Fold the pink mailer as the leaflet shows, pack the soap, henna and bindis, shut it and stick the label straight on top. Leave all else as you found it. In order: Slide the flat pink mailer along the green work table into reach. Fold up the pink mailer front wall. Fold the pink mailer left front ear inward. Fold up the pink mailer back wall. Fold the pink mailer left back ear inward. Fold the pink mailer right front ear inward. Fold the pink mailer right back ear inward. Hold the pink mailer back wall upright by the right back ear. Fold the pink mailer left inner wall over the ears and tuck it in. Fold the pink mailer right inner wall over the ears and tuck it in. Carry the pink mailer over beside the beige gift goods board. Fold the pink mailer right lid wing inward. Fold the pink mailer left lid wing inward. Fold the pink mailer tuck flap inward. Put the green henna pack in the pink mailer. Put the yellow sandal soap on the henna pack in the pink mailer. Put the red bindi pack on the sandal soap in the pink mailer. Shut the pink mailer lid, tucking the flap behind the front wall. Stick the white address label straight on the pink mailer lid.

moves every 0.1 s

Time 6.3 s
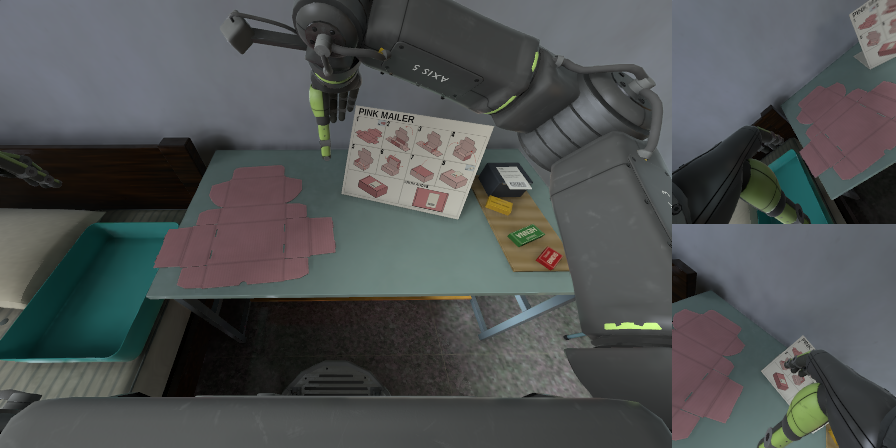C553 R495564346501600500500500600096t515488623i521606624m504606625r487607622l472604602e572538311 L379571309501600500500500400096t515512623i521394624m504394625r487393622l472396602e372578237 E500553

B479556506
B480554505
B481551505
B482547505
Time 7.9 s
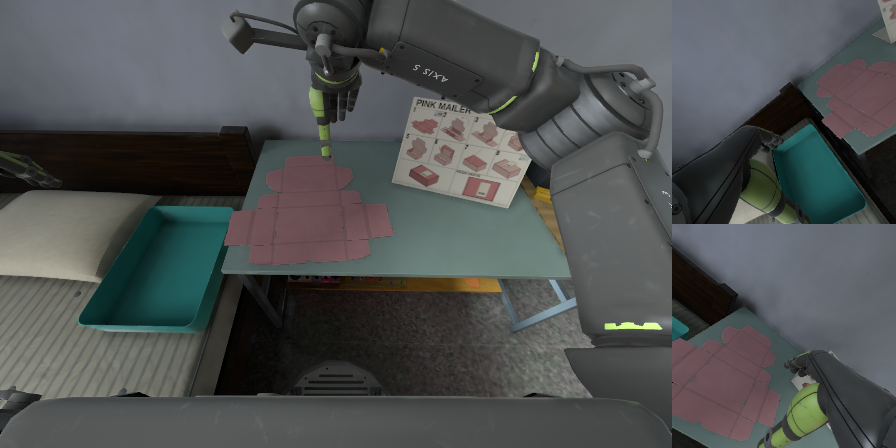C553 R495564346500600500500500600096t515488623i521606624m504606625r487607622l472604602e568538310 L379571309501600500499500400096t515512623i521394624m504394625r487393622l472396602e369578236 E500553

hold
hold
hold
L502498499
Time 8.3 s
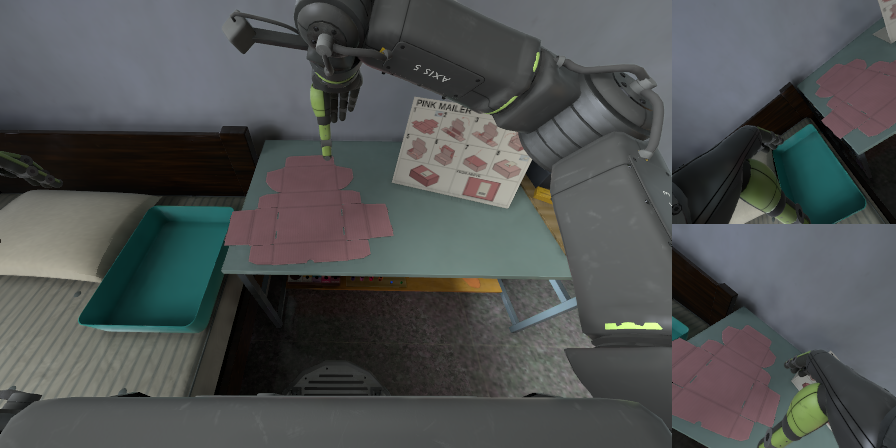C553 R495564346500600500500500600096t515488623i521606624m504606625r487607622l472604602e568538310 L379571309501600500500500400096t515512623i521394624m504394625r487393622l472396602e369578236 E500553

hold
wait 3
R502499499
hold
R500500498499500501500
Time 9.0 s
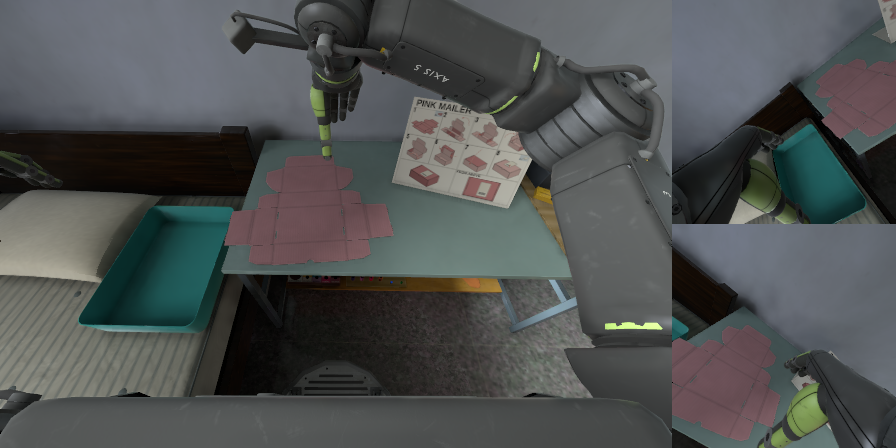C553 R495564346500600500500500600096t515488623i521606624m504606625r487607622l472604602e568538310 L379571309501600500500500400096t515512623i521394624m504394625r487393622l472396602e369578236 E500553

R497503497497500504500
R494506494495500508500e503503500
R491508492492501511500e504504500
R487509489490501515500e505507500
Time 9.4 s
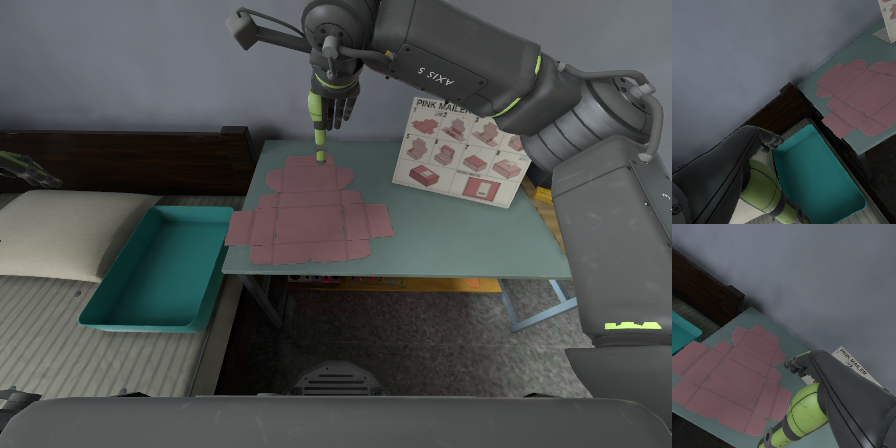C553 R492566344490599493500508600096t515488623i521606624m504606625r487607622l472604602e570540310 L379571309501600500499500400096t515512623i521394624m504394625r487393622l472396602e369578236 E500553

R483510486486502519500e507510500
R481509482482504522500e508512500
R479506480479506525500e511514499
R477502478475508528500e513515498
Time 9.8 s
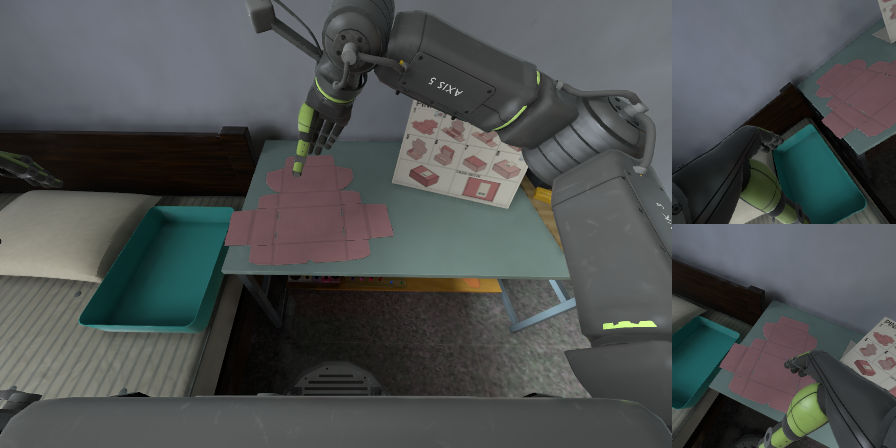C553 R482570336459586470500532595096t515488623i521606624m504606625r487607622l472604602e574545309 L379571309501600500499500400096t515512623i521394624m504394625r487393622l472396602e369578236 E500553

R477495478471510530500e514515497
R478486479466513532500e513516497
R481478484462516533500e515520496
R486470491458518534500e515520495
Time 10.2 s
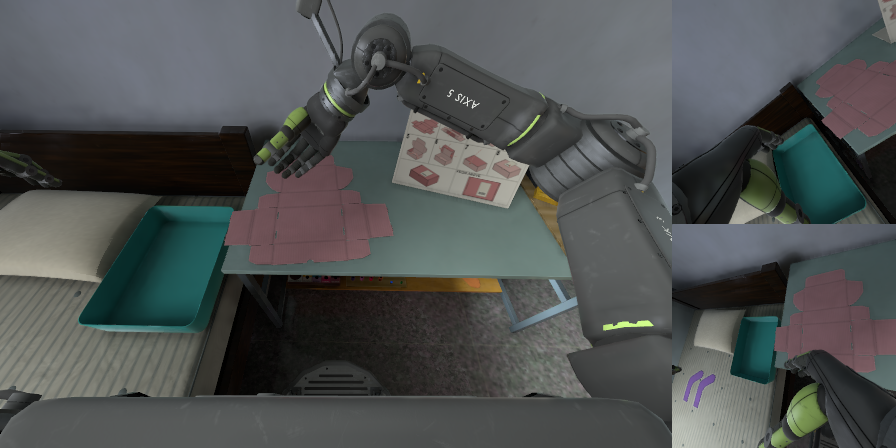C553 R470563328421537451491572569096t515488623i521606624m504606625r487607622l472604602e580552308 L379570309501600500500500400096t515512623i521394624m504394625r487393622l472396602e369578236 E500553

R493466501453520534500e517522493
R501462513449522534500e517521492
R510462525445523533500e517519491
R520468538442523532500e518521489
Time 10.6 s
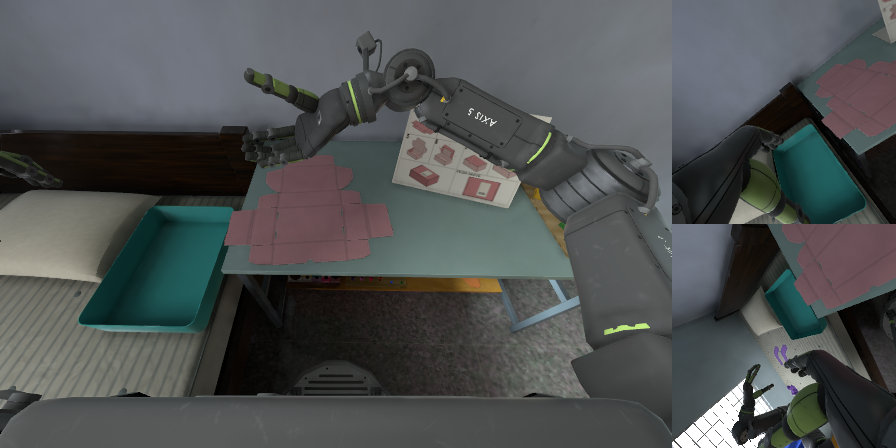C553 R469545334409464481461591512096t515488623i521606624m504606625r487607622l472604602e588560304 L379570309501600500499500400096t515512623i521394624m504394625r487393622l472396602e369578236 E500553

R530477549441523532500e517522488
R540490557440524532500e517521487
R548505560439524532500e517519486
R555521560439523532500
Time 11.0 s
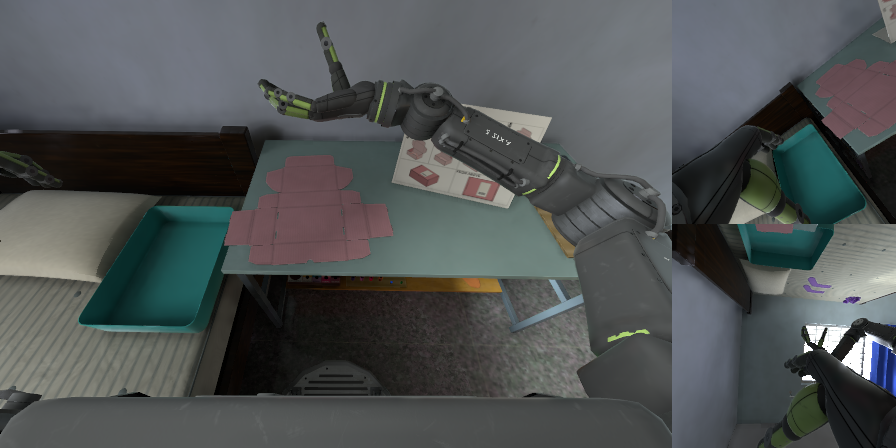C553 R483539357435441547425558468096t515488623i521606624m504606625r487607622l472604602e595569299 L379571309501600500499500400096t515512623i521394624m504394625r487393622l472396602e369578236 E500553

R559536555441523531500
R560549547443523530500
R560558536446524528500
R557564524449524527500
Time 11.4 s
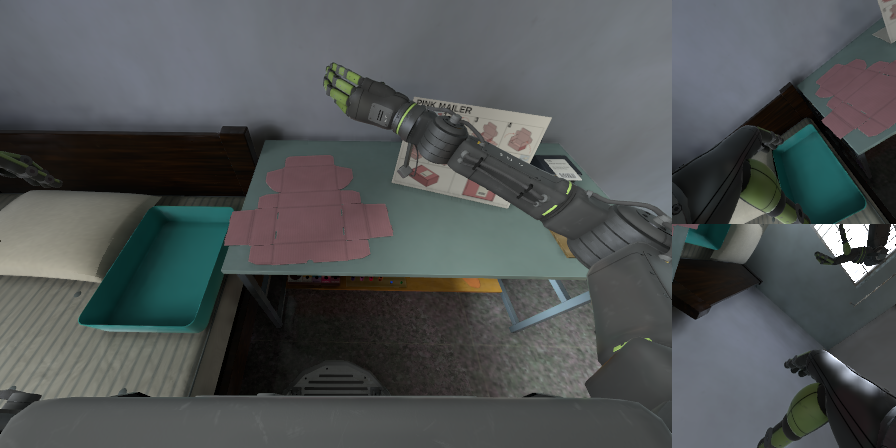C553 R513562383485498599403481485096t515488623i521606624m504606625r487607622l472604602e602574292 L378571309501600500499500400096t515512623i521394624m504394625r487393622l472396602e369578236 E500553

R553567512452523525500e512512485
R548567502456522523500e510511486
R543563493460522520500e510508487
R537557486465521517500e509506488
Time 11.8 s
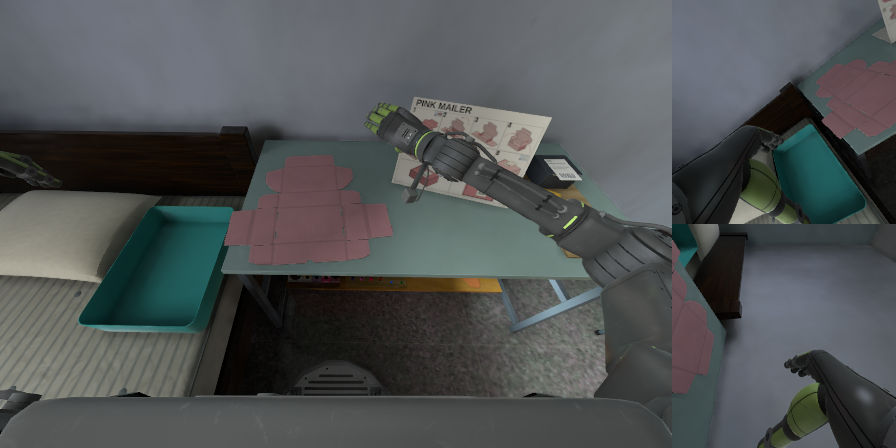C553 R532590386504553584416456532096t515488623i521606624m504606625r487607622l472604602e607579285 L378570309501600500499500400096t515512623i521394624m504394625r487393622l472396602e368578236 E500553

R531551482469519515500
R526543480473517512500
R520535480477514510500
R516526482482511507500
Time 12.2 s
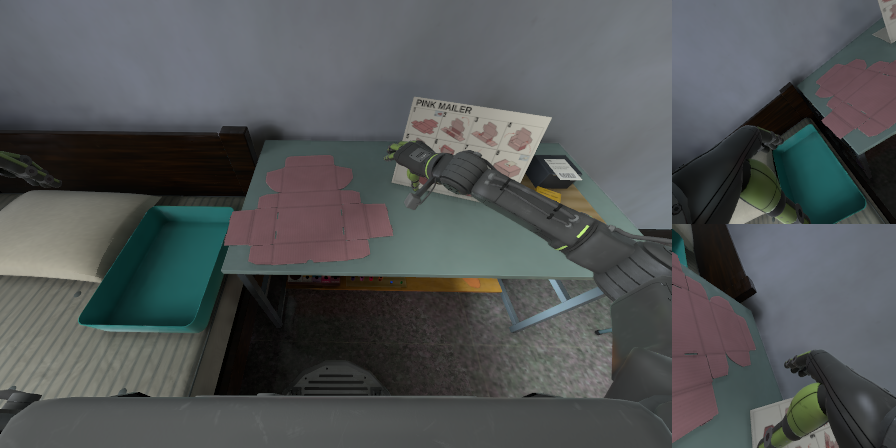C553 R545614376508588547441466573096t515488623i521606624m504606625r487607622l472604602e610581281 L378570310501600500499500400096t515512623i521394624m504394625r487393622l472396602e368578236 E500553

R512519486487509505500
R507512490492506503500
R504505495496502501500
hold
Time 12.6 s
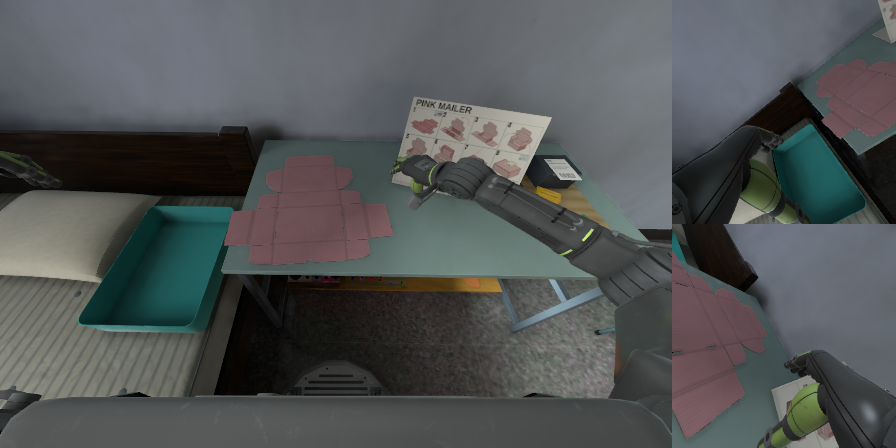C553 R548620371506594534450474582096t515488623i521606624m504606625r487607622l472604602e611581280 L378570310501600500499500400096t515512623i521394624m504394625r487393622l472396602e368578236 E500553

R501499499500500500500
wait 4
R502498499
hold
hold
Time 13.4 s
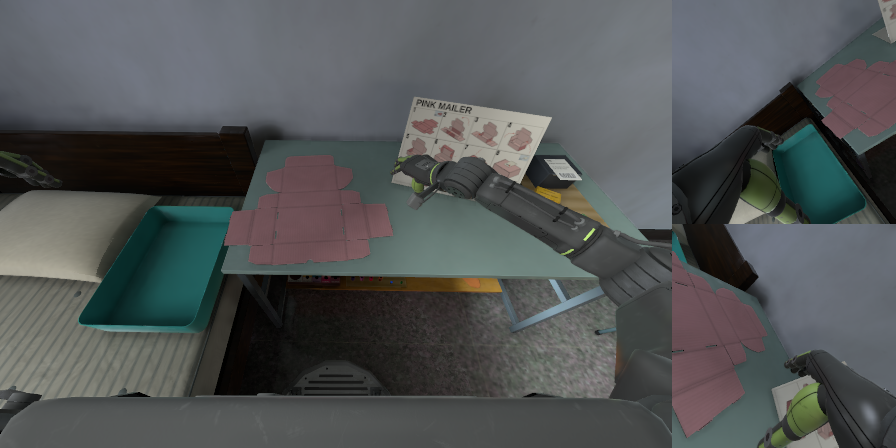C553 R549620371507594534450474582096t515488623i521606624m504606625r487607622l472604602e611581279 L378570310501600500499500400096t515512623i521394624m504394625r487393622l472396602e368578236 E500553

hold
L501499499
L500501501500500499500
L500505504500500497500
L499510509500500496500e503508505
L498515513501500494500e505512508
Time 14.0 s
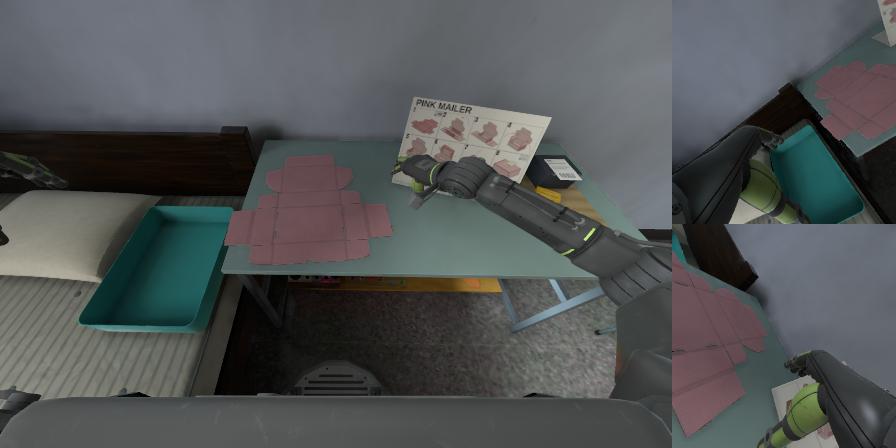C553 R549620371507594534450474582096t515488623i521606624m504606625r487607622l472604602e611581280 L378573312504600500500500400096t515512623i521394624m504394625r487393622l472396602e369579237 E500553

L498519518501500492500e506515510
L500524522500500491500e507516512
L503529526500500491500e509517515
L506533531500501491500e511519518
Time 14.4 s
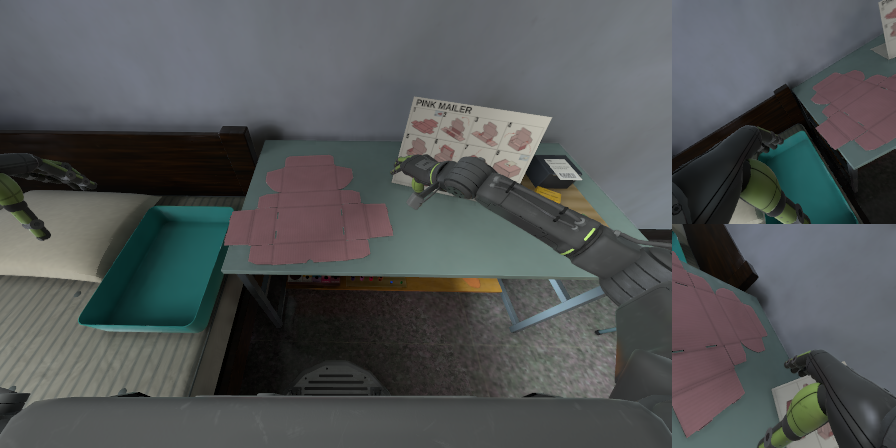C553 R549620371507594534450474582096t515488623i521606624m504606625r487607622l472604602e611581279 L378584322517598500499500400096t515512623i521394624m504394625r487393622l472396602e372586242 E500553

L511537535500502490500e513520522
L517540538499503491500e515519525
L524542541499504492500e517518528
L531542543499504494500
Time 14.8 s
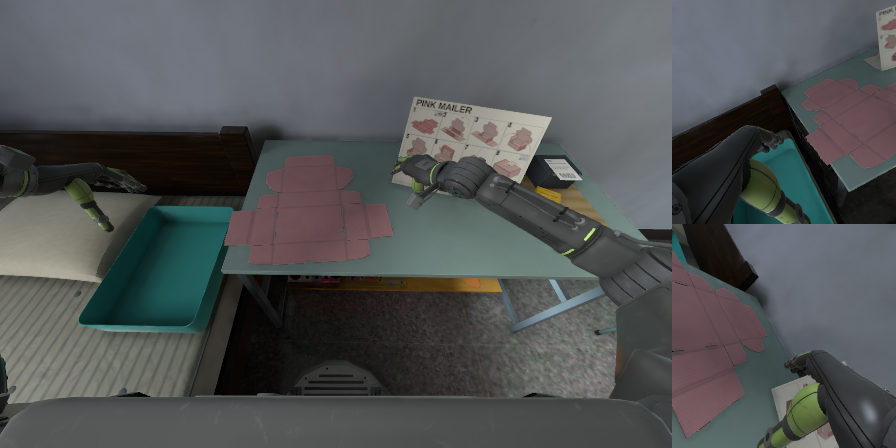C553 R549620371507594534450474582096t515488623i521606624m504606625r487607622l472604602e611581279 L385601338531595496495498400096t515512623i521394624m504394625r487393622l472396602e378594252 E500553

R501499498 L537541543499505495500
L542538543499507497500e522510535
L545536542499508500500e522505535
L547532539500508502500e523502535
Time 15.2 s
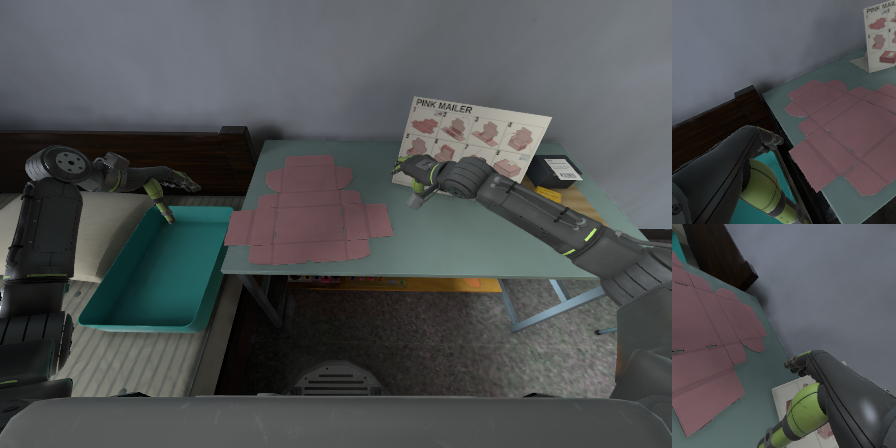C553 R549620371507594534450474582096t515488623i521606624m504606625r487607622l472604602e611581279 L402619356535593490485495401096t515512623i521394624m504394625r487393622l472396602e387598267 E500553

L547528535500508504500e523500533
L545523531501508505500e522497532
L541518528502508506500e521495529
L536513525502507507500e520493527
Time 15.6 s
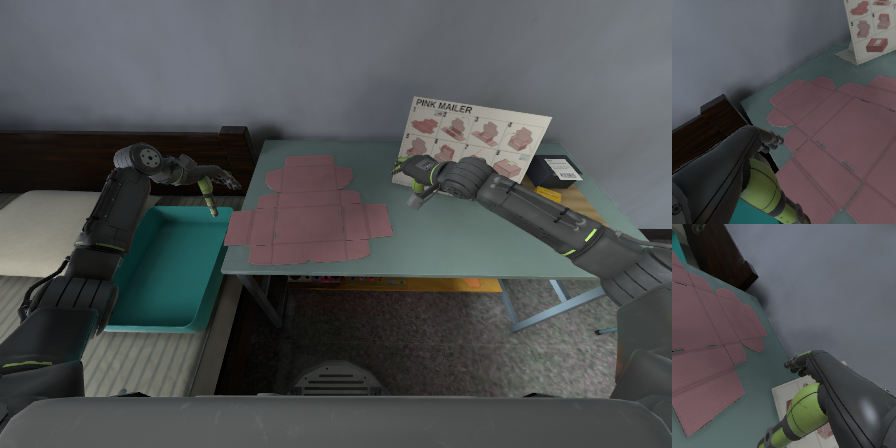C553 R549620371507594534450474582096t515488623i521606624m504606625r487607622l472604602e611581279 L421630370527595486473494404096t515512623i521394624m504394625r487393622l472396602e397597280 E500553

L531510521502507508500e519492523
L525507517502506507500e516492519
L519505513502505506500e513492515
L514503509502503505500e510494511
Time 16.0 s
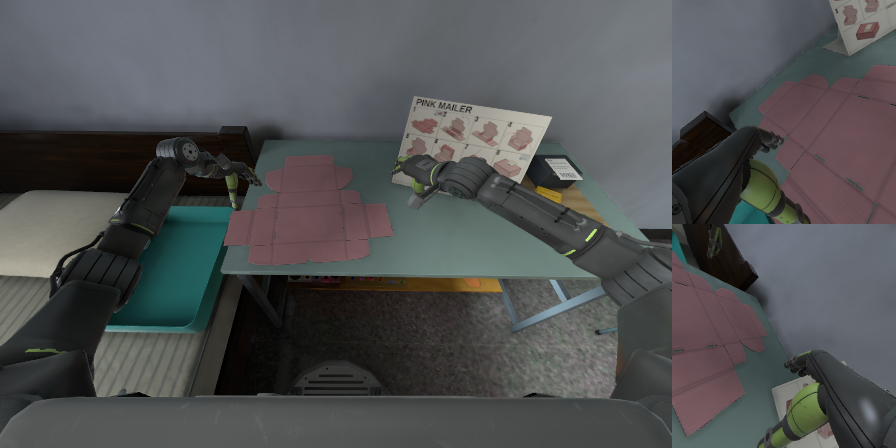C553 R549620370506594534450474582096t515488623i521606624m504606625r487607622l472604602e611581278 L431634378517598486465493406096t515512623i521394624m504394625r487393622l472396602e403593289 E500553

L509501506502502503500e507496508
L504500502
hold
L500498499
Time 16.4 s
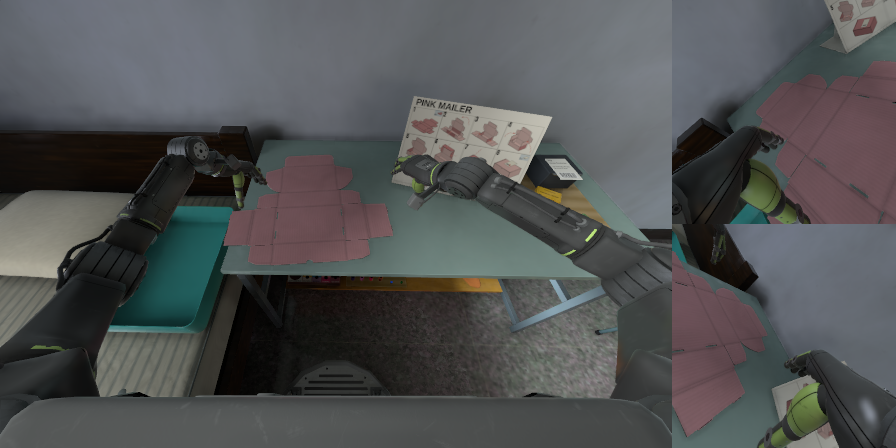C553 R549620370506594534450474582096t515488623i521606624m504606625r487607622l472604602e611581278 L434635380512598487463493407096t515512623i521394624m504394625r487393622l472396602e405592291 E500553

hold
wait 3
L500498498
L500497498
L500498498
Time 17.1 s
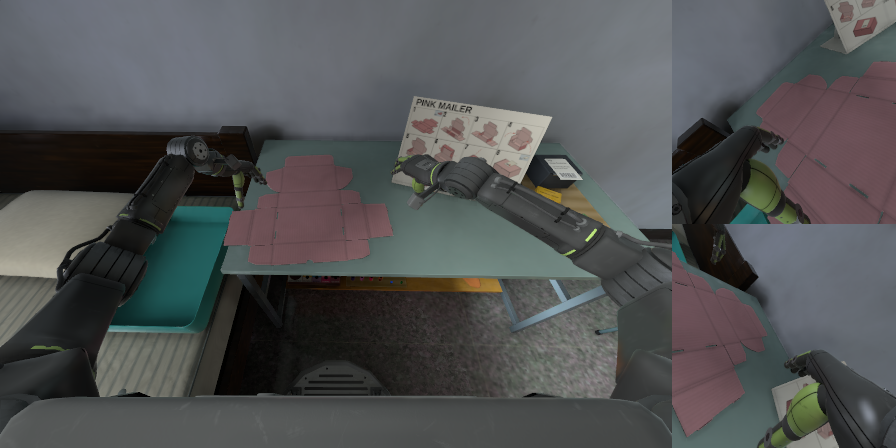C553 R549620370506594534450474582096t515488623i521606624m504606625r487607622l472604602e611581279 L434634380513598488463493407096t515512623i521394624m504394625r487393622l472396602e405592290 E500553

hold
hold
R493501507495502500500t500504501i500498501m500499500r500497500l500498501 L495495499501501503500t500497501i500502501m500501500r500504500l500502501
R485504515491504500500t500515503i500493502m500496500r500494500l500496502 L490492500502501505500t500486503i500507502m500504500r500506500l500504502
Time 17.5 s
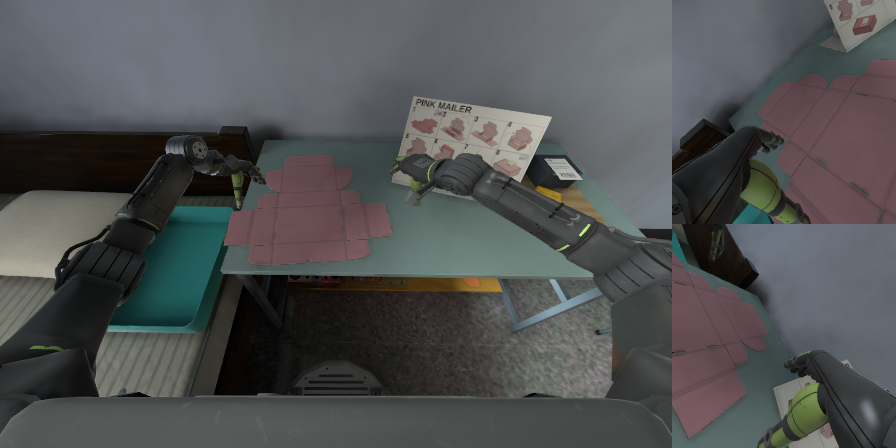C553 R547621373507595529451478584096t515490624i521604625m504606625r488605622l472603603e609581281 L433633381510599489463493407096t515510624i521396625m504394625r488396622l472397603e404592291 E500553

R480504518489505500500t500504501i500496501m500495500r500495500l500497502 L487491501502501506500t500495501i500504501m500505500l500503502
R481505517489505500500t500505500i500494500m500495500r500495500l500495503 L488492501502501506500t500495500i500506500m500505500r500505500l500505503
R482505517490504500500m500495500r500495500 L489492500502501506500t500499499m500505500r500505500
R482506516490504501500i500496500m500495500r500495500l500497501 L489492499502502506500t500497500i500504500m500505500r500505500l500503501
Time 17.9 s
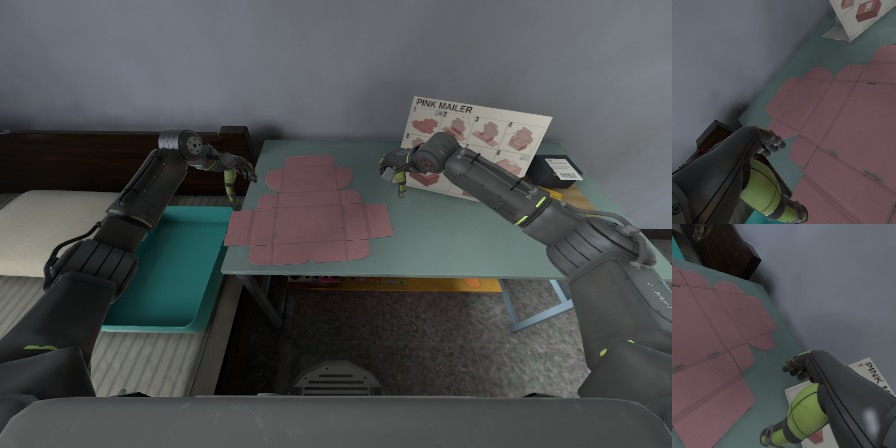C553 R539624380508599513457492590085t515498625i521597625m504599625r488598622l472597606e597581292 L427630381501600491462492408085t515502625i521403625m504401625r488403622l472403606e402590290 E500553

R483508516489505501500t500503500i500495500m500495500r500495500l500497501 L489494499502502505500t500496500i500505500m500505500r500505500l500503501
R483512516489505500500t500504500i500495500m500495500r500495500 L489498500502501505500t500496500i500505500m500505500r500505500
R484522514491504500500t500504500i500496500m500495500r500495500l500495502e463498518 L489510501502501505500t500496500i500504500m500505500r500505500l500505502
R488531511493503500500t500504500i500497500m500495500r500496500 L491522500502501505500t500497500i500503500m500505500r500504500
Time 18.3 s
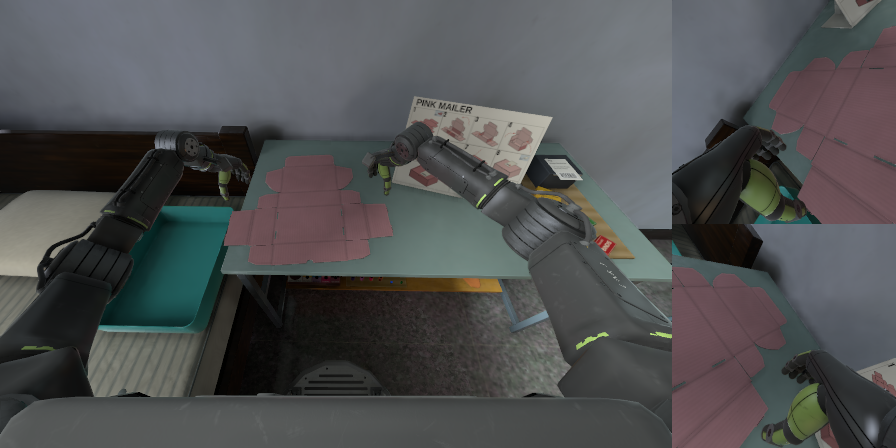C553 R532632386508600497463506593075t515502625i521591625m504593625r488591622l472593607e582580301 L422633382493600494461492408075t515498625i521409625m504407625r488409621l472407607e401590289 E500553

R494539506t500504500i500497500m500499500 L496534499t500495500i500503500m500502500
R499540501499501500500t500517500i500490500m500496500 L500538498t501482500i500510500m500504500
R502526499t500507500i500496500m500497500 L501525498t500495500i500503500m500502500
Rt500496500i500502500m500498500 Lt500504500i500498500m500501500
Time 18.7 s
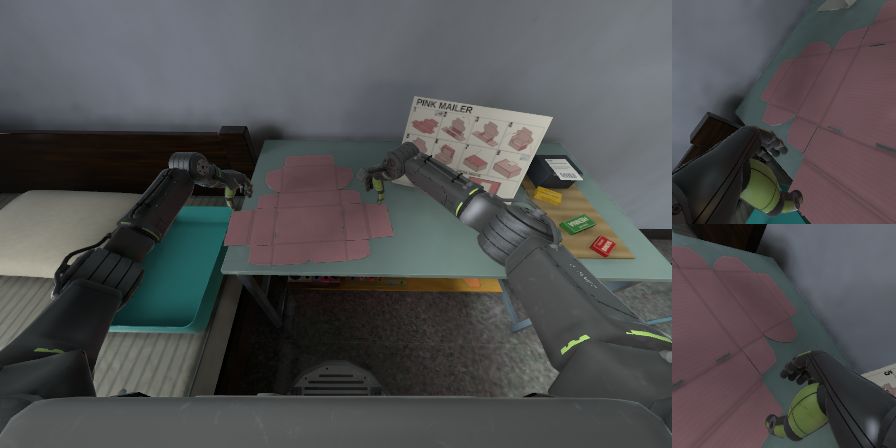C553 R531645387508600494464509593059t515513625i521585625m504589625r488590622l472591608e574584302 L421646382492600495461492408060t516487625i521415626m504411625r488410622l472409608e403594288 E500553

L501498499
R501498498
hold
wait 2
L502498499
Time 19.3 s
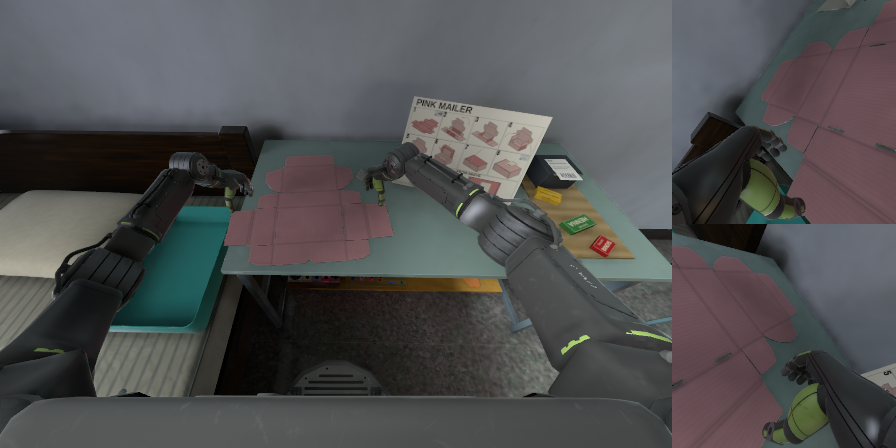C553 R531645387508600494464508593070t515504625i521589625m504589625r488590622l472591608e574585302 L421646382492600495461492408069t515495625i521411625m504411625r488410622l472409608e404594288 E500553

hold
hold
hold
R500508498 L499508499
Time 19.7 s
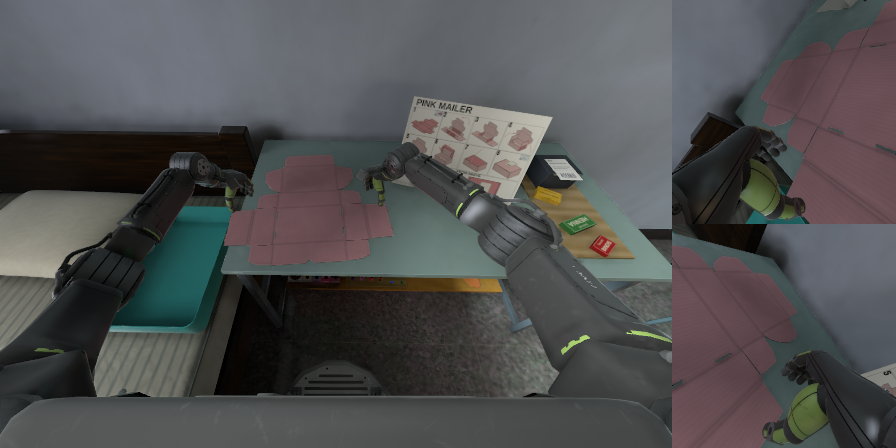C553 R531645387508600494464508593070t515504625i521589625m504589625r488590622l472591608e574585302 L422646382492600495461492408069t515495625i521411625m504411625r488410622l472409608e404594288 E500553

R499517498 L498518500
R498522498 L498522500
R498521499 L498521500
R499521499 L498521500
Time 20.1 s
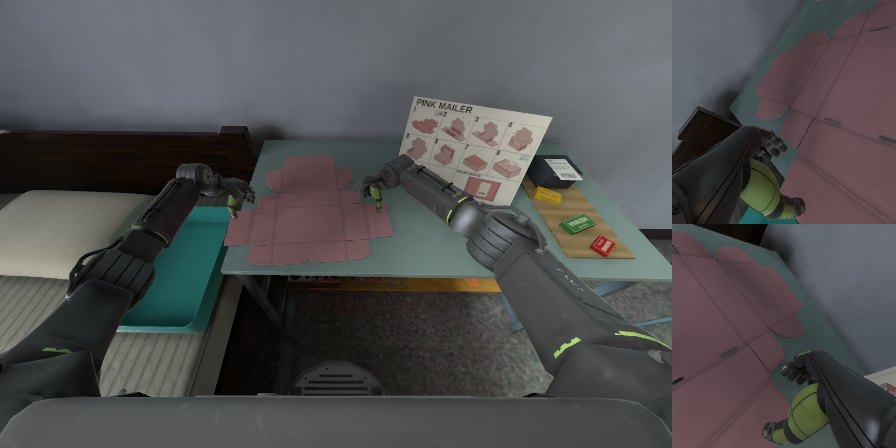C553 R530655387508600494464508593070t515504625i521589625m504589625r488590622l472591608e570588301 L420656383492600495461492408069t515495625i521411625m504411625r488410622l472409608e407596289 E500553

R499519498 L499519500
R500512498 L499511500
hold
hold
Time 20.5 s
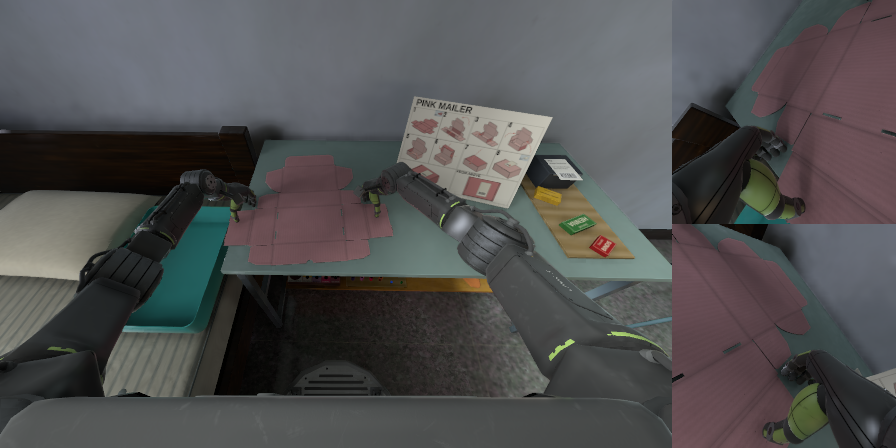C553 R530660387508600494464508593070t515504625i521589625m504589625r488590622l472591608e567590301 L420660383492600495461492408069t515495625i521412625m504411625r488410622l472409608e409597290 E500553

hold
R500499498 L500500498
R500500498 L500501498i500498500
R501502499
R501502499
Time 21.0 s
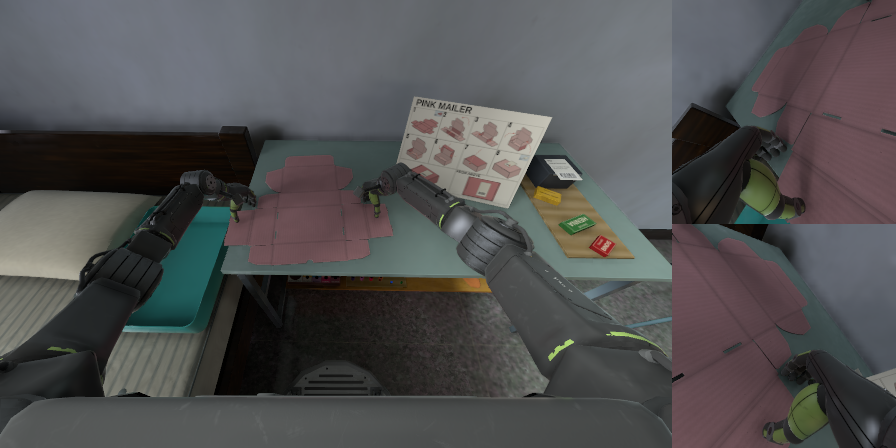C553 R530660388508600494464508593069t515504625i521589625m504589625r488590622l472591608e567590301 L420660383492600495461493408069t515495625i521412625m504411625r488410622l472409608e409597290 E500553

R500502498
R501502498
Li500498500
R501502498i500502500
hold
R503502494 L503501495
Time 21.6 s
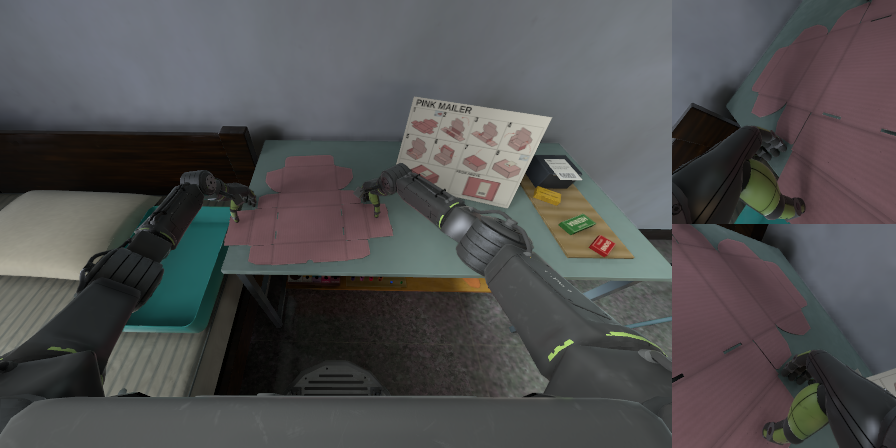C553 R529660388507600495464507593069t515504625i521588625m504589625r488590622l472591608e567590302 L420660383492600496461493408070t515495625i521411625m504411625r488410622l472409608e409597290 E500553

R508502486i501503500 L507501489
R512502478 L512501483
R515501473 L515500478
R517501471i500496500 L516500475
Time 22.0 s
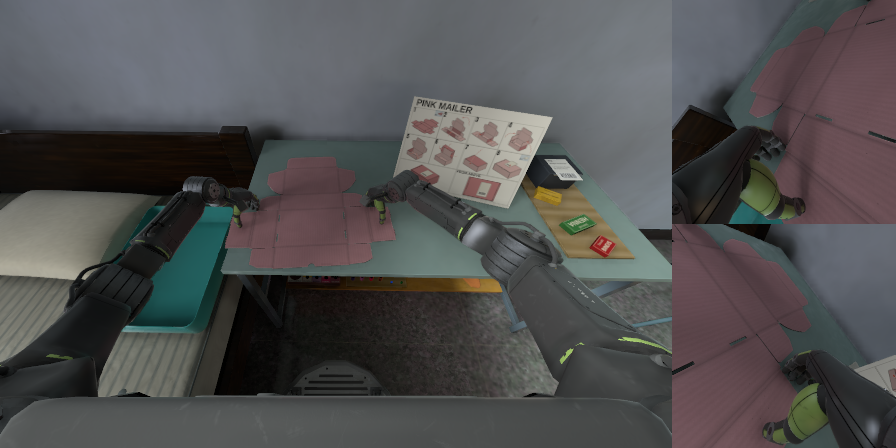C553 R534660379507600495464507593072t515504625i522593625m504589625r488590622l472591608e578593297 L424660377492600496461493408071t515495625i520408625m504411625r488410622l472409608e405600284 E500553

R518502469i500495500 L517500474i501502500
R518502468i500495500 L517501474i501503500
R518502467 L517501473
R518502466i500496501 L518501473i501503500
